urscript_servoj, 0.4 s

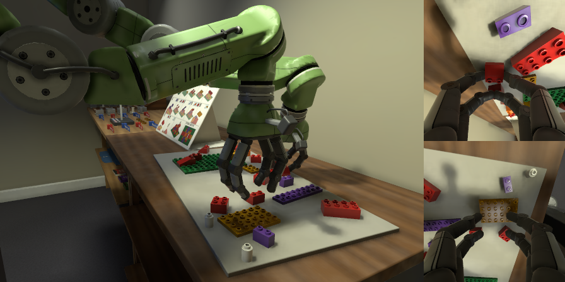R joints -2 -37 79 65 129 137 -57, 422 -184 826, 0 0 -100, -99 -14 0, 42, tips 18 -29 147, 18 29 147, -18 29 146, -18 -29 146. L joints -29 52 0 34 120 111 157, 624 9 786, 12 39 -91, -96 29 0, 26, tips 18 20 146, 18 -21 146, -18 -6 140, -18 5 140. Torso joints 672. Base. Camera 174 -596 1018, 37 90 -23, 93 -38 0
servoj([-0.0396, -0.6443, 1.3754, 1.1396, 2.2434, 2.3867, -0.9966]) # right
rq_move(171) # right
set_thumb([0.018, -0.029, 0.147]) # right
set_index([0.018, 0.029, 0.147]) # right
set_middle([-0.018, 0.029, 0.146]) # right
set_ring([-0.018, -0.029, 0.146]) # right
servoj([-0.5107, 0.9001, -0.0064, 0.6003, 2.1018, 1.9320, 2.7455]) # left
rq_move(203) # left
set_thumb([0.018, 0.020, 0.146]) # left
set_index([0.018, -0.021, 0.146]) # left
set_middle([-0.018, -0.006, 0.140]) # left
set_ring([-0.018, 0.005, 0.140]) # left
set_torso([0.672])
set_base([0.000, 0.000, 0.0000])

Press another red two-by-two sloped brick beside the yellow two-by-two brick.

servoj([-0.0407, -0.6461, 1.3761, 1.1414, 2.2428, 2.3870, -0.9959]) # right
set_thumb([0.018, -0.030, 0.147]) # right
set_middle([-0.018, 0.029, 0.147]) # right
servoj([-0.4871, 0.6210, 0.2583, 0.8508, 1.8854, 2.2904, 2.4827]) # left
rq_move(232) # left
set_thumb([0.018, 0.011, 0.143]) # left
set_index([0.018, -0.008, 0.142]) # left
set_middle([-0.018, -0.009, 0.143]) # left
set_ring([-0.018, 0.008, 0.143]) # left
set_base([0.000, 0.000, 0.0001])
